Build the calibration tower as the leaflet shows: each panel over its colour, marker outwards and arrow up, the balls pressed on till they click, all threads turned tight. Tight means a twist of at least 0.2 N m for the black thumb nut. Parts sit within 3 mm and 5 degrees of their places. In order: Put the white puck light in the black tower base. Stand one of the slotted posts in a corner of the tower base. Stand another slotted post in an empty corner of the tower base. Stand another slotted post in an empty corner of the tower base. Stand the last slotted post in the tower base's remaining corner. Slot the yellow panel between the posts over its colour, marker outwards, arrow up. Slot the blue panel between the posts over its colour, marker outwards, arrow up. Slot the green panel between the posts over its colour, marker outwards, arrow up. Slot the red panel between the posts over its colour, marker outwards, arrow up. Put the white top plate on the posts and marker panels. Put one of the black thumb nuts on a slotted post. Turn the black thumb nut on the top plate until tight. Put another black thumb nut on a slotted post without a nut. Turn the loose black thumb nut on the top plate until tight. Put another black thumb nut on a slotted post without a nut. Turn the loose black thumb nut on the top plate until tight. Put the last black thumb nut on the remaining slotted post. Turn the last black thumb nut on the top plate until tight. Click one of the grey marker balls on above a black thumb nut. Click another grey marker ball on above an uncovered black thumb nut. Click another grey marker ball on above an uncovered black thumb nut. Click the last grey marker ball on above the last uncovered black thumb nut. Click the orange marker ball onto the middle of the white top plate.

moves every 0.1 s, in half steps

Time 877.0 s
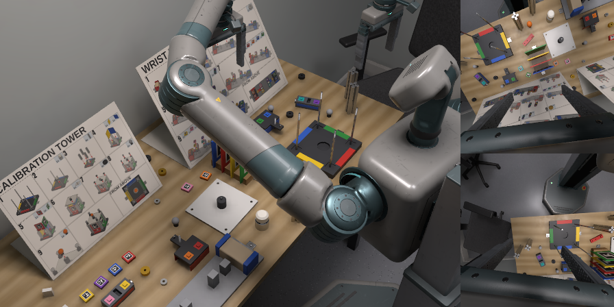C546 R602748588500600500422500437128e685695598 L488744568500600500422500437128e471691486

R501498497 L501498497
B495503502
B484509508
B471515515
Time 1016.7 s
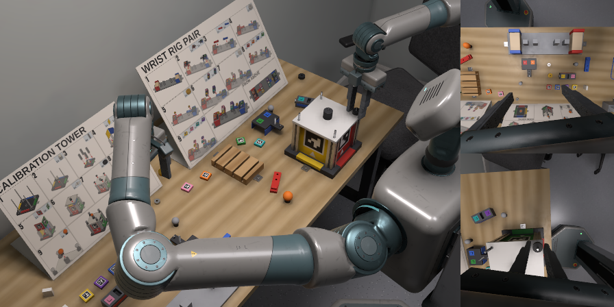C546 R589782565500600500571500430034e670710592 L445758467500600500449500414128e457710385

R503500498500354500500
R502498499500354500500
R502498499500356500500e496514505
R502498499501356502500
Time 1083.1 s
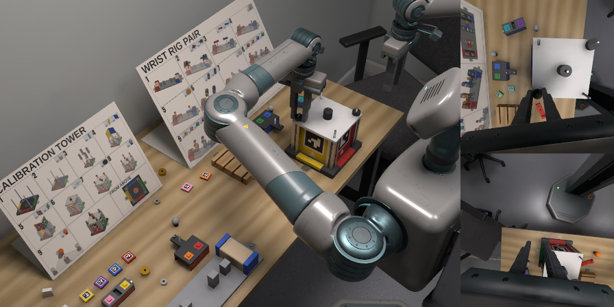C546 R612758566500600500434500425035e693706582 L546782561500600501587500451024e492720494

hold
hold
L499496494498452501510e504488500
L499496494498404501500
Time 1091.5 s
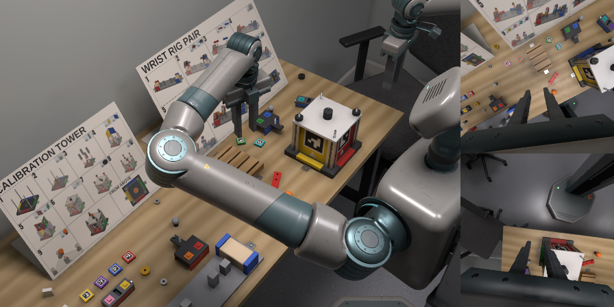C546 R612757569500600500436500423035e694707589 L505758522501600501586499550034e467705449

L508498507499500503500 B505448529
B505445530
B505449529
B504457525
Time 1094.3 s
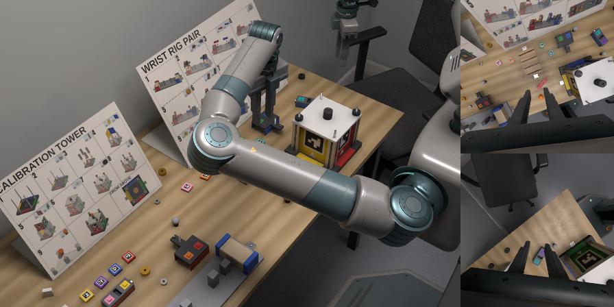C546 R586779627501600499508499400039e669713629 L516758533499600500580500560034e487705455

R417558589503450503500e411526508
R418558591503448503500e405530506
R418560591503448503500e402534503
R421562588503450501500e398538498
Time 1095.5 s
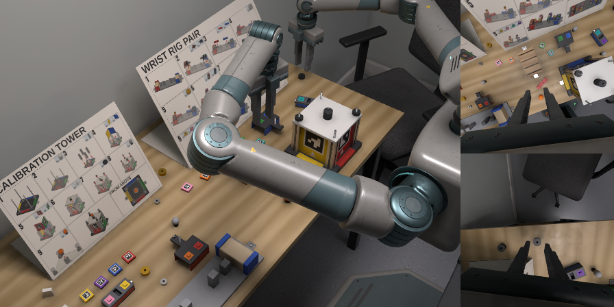C546 R559807657500600500563500422039e640728629 L516758533500600500580500560034e487705454

R501504497
hold
hold
hold
hold
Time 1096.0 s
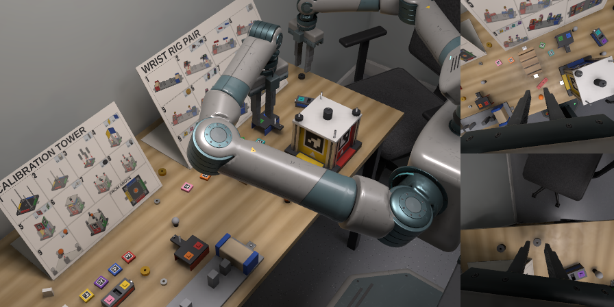C546 R559807657500600500563500422039e640728630 L516758533500600500580500561034e487705454

R499514498
R499532496
R499546496e482518499
R500546496e485522500
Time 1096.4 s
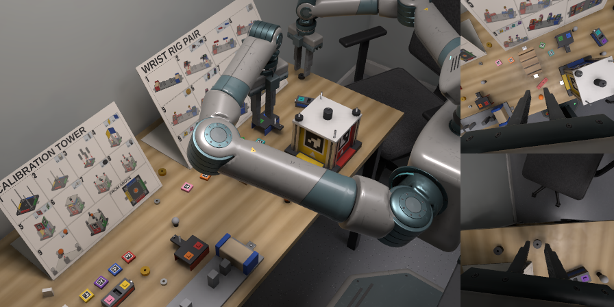C546 R559813657500600500563500422039e639730630 L516758533500600500580500561034e487705454

R501538497e485520500
R501528497
R501516497
R501508497
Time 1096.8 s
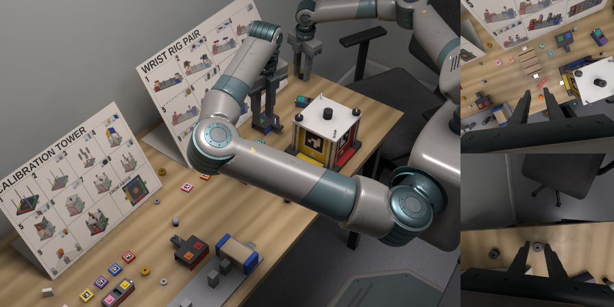C546 R559818657500600500563500422039e639733630 L516758533500600500580500560034e487705454

R501502497
hold
hold
R501498497500500500462
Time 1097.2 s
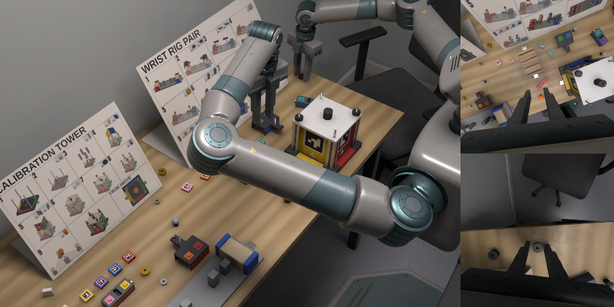C546 R559818657500600500563500422039e639733630 L516758533500600500580500560034e487705454

hold
hold
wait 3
R500470496
R501444493500496500500
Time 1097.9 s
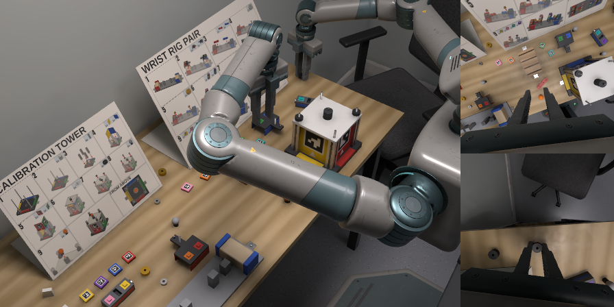C546 R559817657500600500563500422024e639733630 L516758533500600500580500561034e487705454

R500416485500476500500
R502408473500454500500e507458497
R503408460500438500500e507456497
R505414448500432500500
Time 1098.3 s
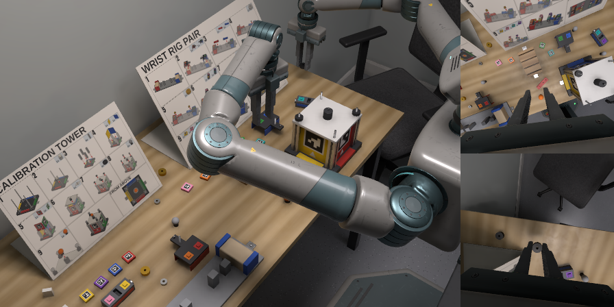C546 R559802653499600500581501441024e641726630 L516758533500600500580500561034e487705454

R506422439499430498500
R507428432499428498500
R507436426499428498500
R507440422500428500500e509470496
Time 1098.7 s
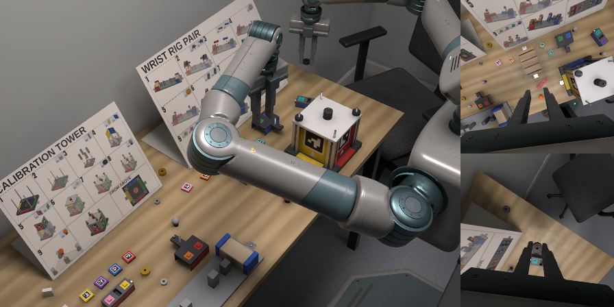C546 R560792643500600500597500474024e645720629 L516758533500600500580500561034e487705454

R508446417500430500500
R509448415500430500500
R508452413499430498500
R508454413499428498500
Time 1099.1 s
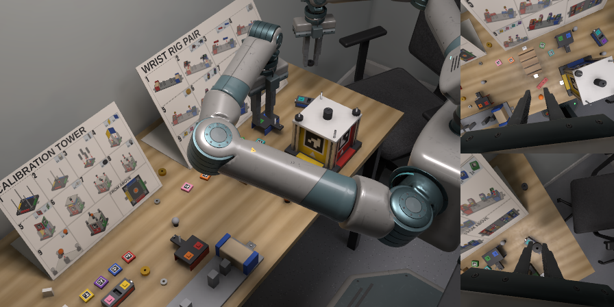C546 R561783629500600501599500515024e647716629 L516758533500600500580500560034e487705454

R507458411497428499500e493480494
R507460411497428499500
R508458408498430501500
R508460408500430500500
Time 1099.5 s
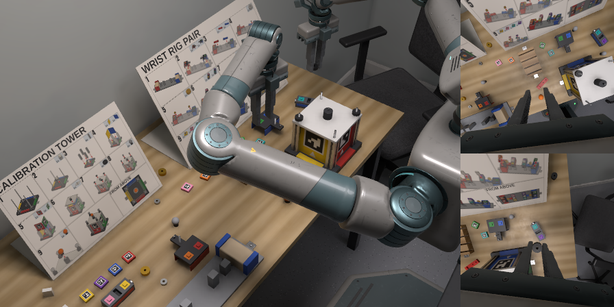C546 R562776615500600500584500555025e647712628 L516758533500600500580500561034e487705454

R508462408500428500500
R508464408499428498500e477482492
R508464408499428498500e475480491
R508466408499430498500e472480490
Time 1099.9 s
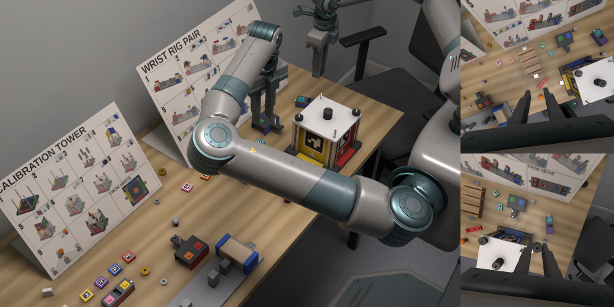C546 R564769598500600501549499587025e644709627 L516758533500600500580500560034e487705455

R508474408498430501500e470486490
R507486415497436499500
R506508439497454499500
R504526468
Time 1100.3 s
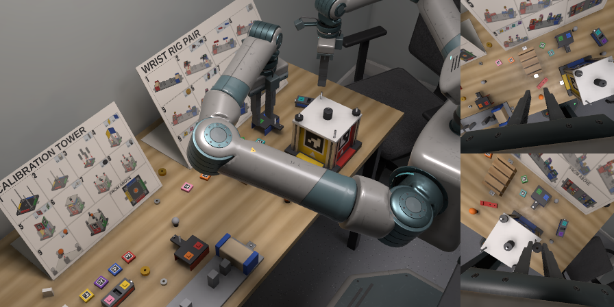C546 R565768585500600500518500598025e640707625 L516758533500600500580500560034e487705455

R502530488
R501524497
R501514497501500502500
R503510497
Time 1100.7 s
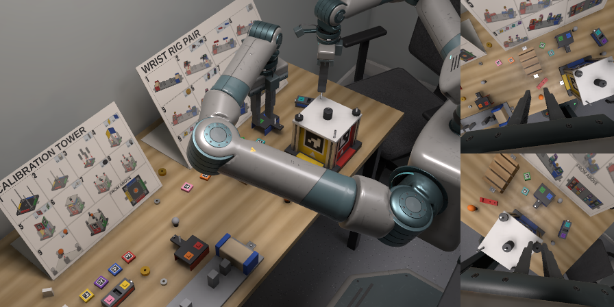C546 R565772585500600500516500599024e639710626 L516758533500600500580500560034e487705455

hold
hold
hold
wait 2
R502504499
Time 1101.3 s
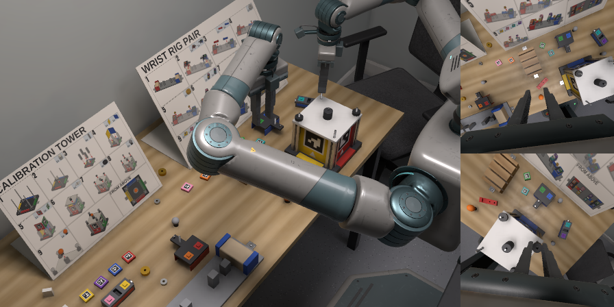C546 R565773584500600500516500599024e639710626 L516758533500600500580500561034e487705454

R502508499
R502512499
R502514499
R502514499
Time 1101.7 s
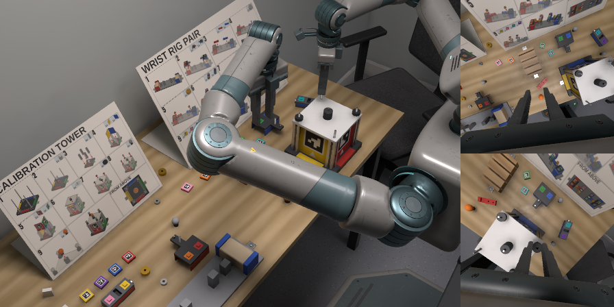C546 R565775585500600500516500599024e639712626 L516758533500600500580500561034e487705454

R502514499
hold
hold
hold
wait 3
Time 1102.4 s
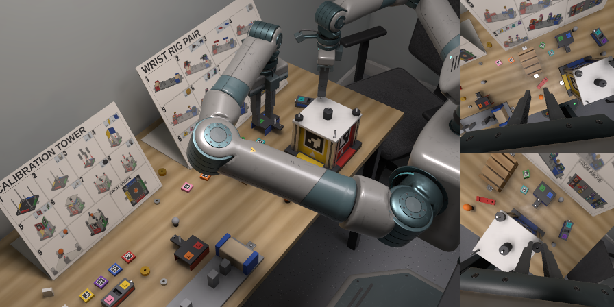C546 R565777585500600500516500599024e639713627 L516758533500600500580500561034e487705454

hold
R500500500
hold
hold
R502510499502500499500
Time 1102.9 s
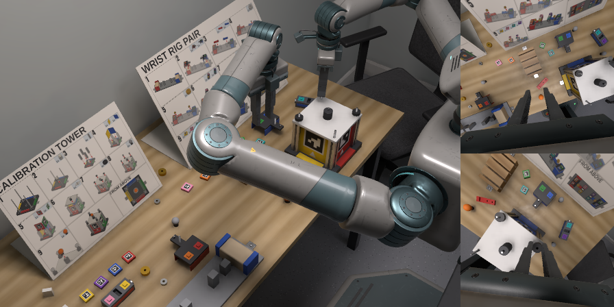C546 R565777585500600500516500599024e639713627 L516758533500600500580500561034e487705454

R502520499
R502526499e496510501
R502524499500508500500
R502516499500546500500
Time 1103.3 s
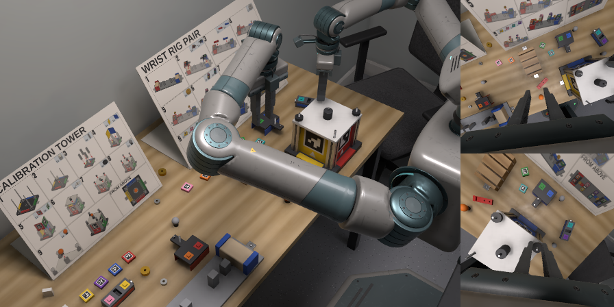C546 R565781585500600500519500598024e639714627 L516758533500600500580500561034e487705454

R502508499500590500500e499492498
R503504501500624500500e500484496
R503504501500638500500
R503504501500644500500
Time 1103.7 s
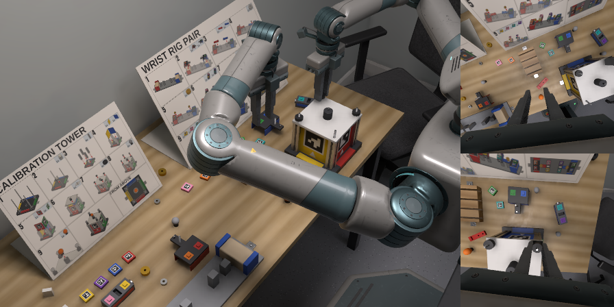C546 R565781585500600500577500564024e639712626 L516758533500600500580500561034e487705455

R503504501500644500500e500480494
R502504499500644500500
R502502499502644499500
R502502499500646500500e499476492
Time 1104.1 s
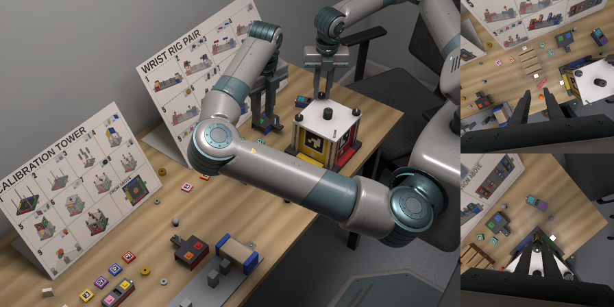C546 R565782585500600500599500486024e640708625 L516758533500600500580500561034e487705455

R502502499500646500500
R502502499500646500500e498472490
R502502499500648500500
R502502499500650500500
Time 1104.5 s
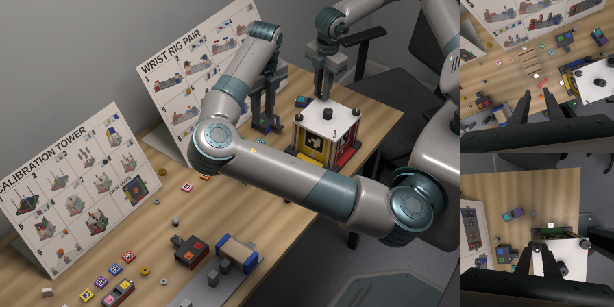C546 R565782585500600500555500416024e640704624 L516758533500600500580500560034e487705455

R500502500500652500500e496472489
R500502500500652500500
R500502500500652500500e497468486
R500502500500652500500
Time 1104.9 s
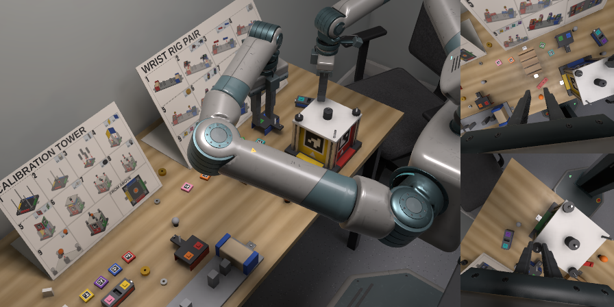C546 R565782585500600500471500404024e640699622 L516758533500600500580500561034e487705455

R500502500500652500500e496468484
R500502500500652500500
R500502500500652500500e494462481
R500502500500652500500
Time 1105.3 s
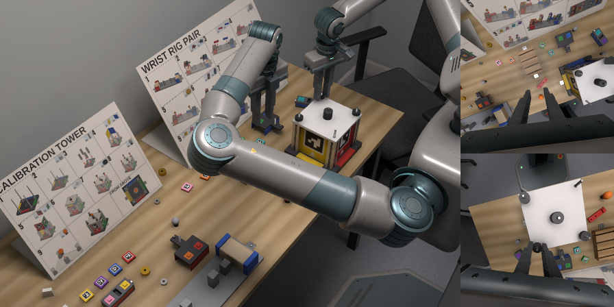C546 R565782584500600500408500462024e640693619 L516758533500600500580500561034e487705455

R500502500500652500500
R500502500500652500500e491462478
R501502502500652500500
R501502502500626500500
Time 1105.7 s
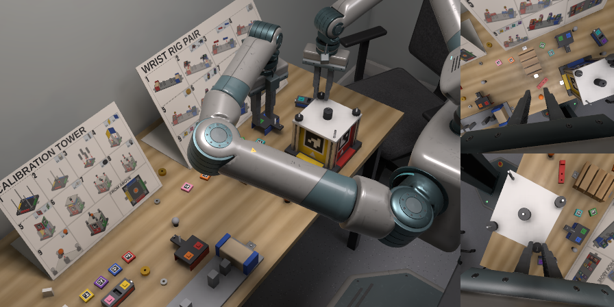C546 R565782584500600500411500546024e639686616 L516758533500600500580500560034e487705455

R501502502502580499500
hold
hold
hold
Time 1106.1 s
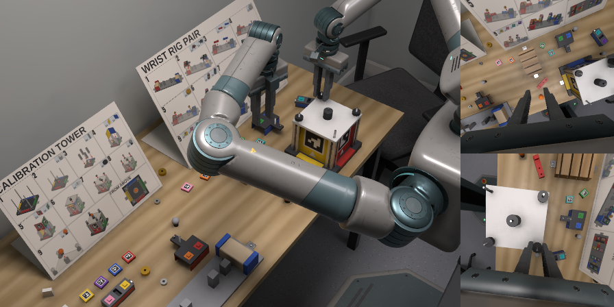C546 R565782584500600500425500566024e639683614 L516758533500600500580500561034e487705455

hold
R501502502500454500511e499514507
R501502502500406500500
R501502502500372500500
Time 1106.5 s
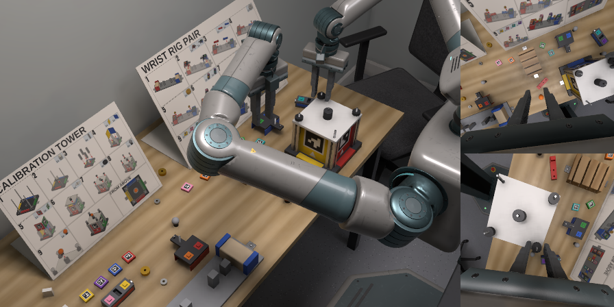C546 R565782585500600500413500548035e639685615 L516758533500600500580500561034e487705455

R502498499500360500500e501540523
R503498497500356500500
R503498497500356500500e499536520
R503498497500356500500
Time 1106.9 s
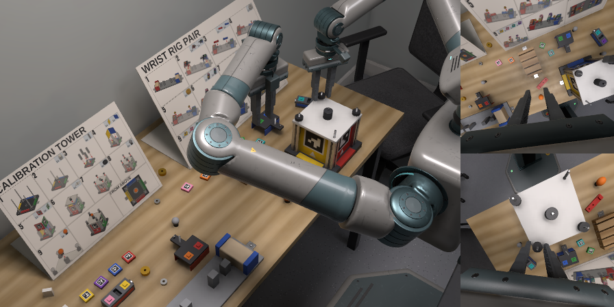C546 R565782585500600500405500468035e640692619 L516758533500600500580500560034e487705455

R501498497500356500500e498536516
R502498499500354500500
R502500499500354500500e497534514
R501498497500356500500
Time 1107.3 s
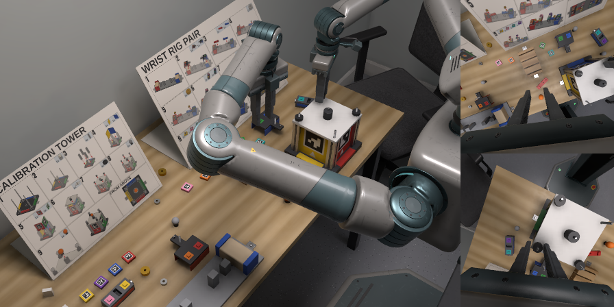C546 R565782585500600500461500408035e640698622 L516758533500600500580500561034e487705454

R501498497500356500500
R499498498500356500500e496528510
R502500499500356500500
R501500497500356500500
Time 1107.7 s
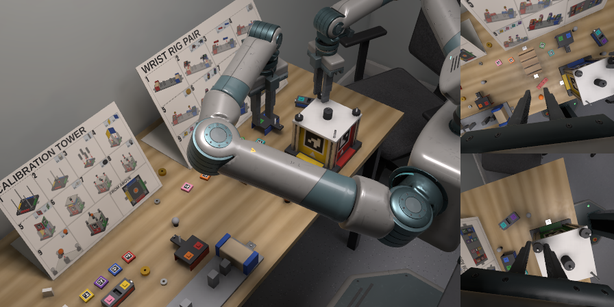C546 R565782585500600500552499415035e640703624 L516758533500600500580500561034e487705454

R501498497500356500500e495528509
R501498497501354502500
R502498499501354502500e499522507
R502498499500356500500
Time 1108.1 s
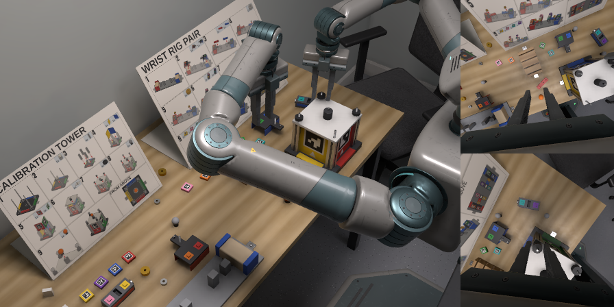C546 R565782585500600500596500472035e640707625 L516758533500600500580500561034e487705454

R502498499500356500500
R501498497500356500500e494526507
R501500497500356500500
R501498497500356500500
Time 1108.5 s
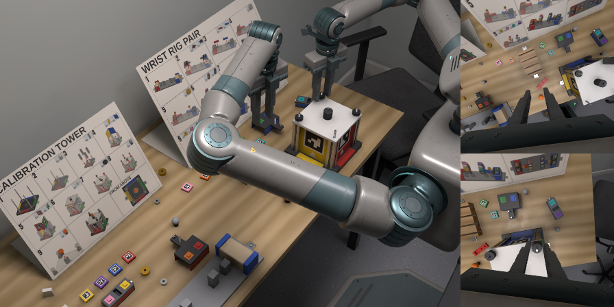C546 R565782585500600500579500562035e639711626 L516758533500600500580500560034e487705454

R501500497500354500500e496524506
R500498500500354500500
R501498497500370500479
R501498497500450500500e499508503
